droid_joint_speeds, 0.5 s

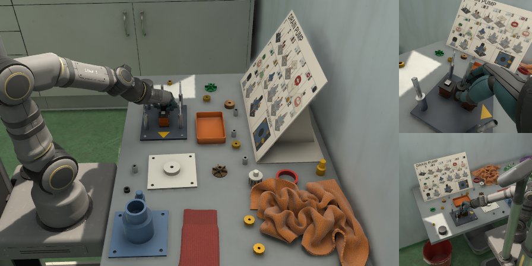R joints -43 -14 8 138 -44 16 99, 320 297 57, 0 49 -87, 100 0 1, 16, tips 13 26 104, 18 56 105, 4 53 104. Torso joints 375. Base. Camera 410 -754 809, 1 77 -63, 100 -3 -1

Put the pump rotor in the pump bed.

[0.02, 0.01, 0.02, 0.01, -0.03, -0.01, 0.04, 0.98, 0.000, 0.000, 0.000, 0.000, 0.000, 0.000, 0.000, 0.000, 0.000, 0.000, 0.000, 0.000, 0.000]
